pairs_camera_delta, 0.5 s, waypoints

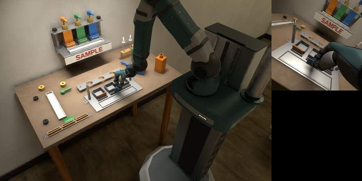R -102 -20 1215, -20 81 54, -61 -54 58, 0, tips 15 41 124, 21 54 125, 4 55 125. Base. Camera 1720, 2 -74 -67

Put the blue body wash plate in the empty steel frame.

position x=+0 y=+0 z=+0 rotation rx=+0.4 ry=+0.3 rz=-0.3 grip=+1 thumb thumb_x=+1 thumb_y=+11 thumb_z=-4 index index_x=-1 index_y=-9 index_z=-3 middle middle_x=+0 middle_y=-4 middle_z=-2 | base forward=-65 left=+0 turn_left=+0.0
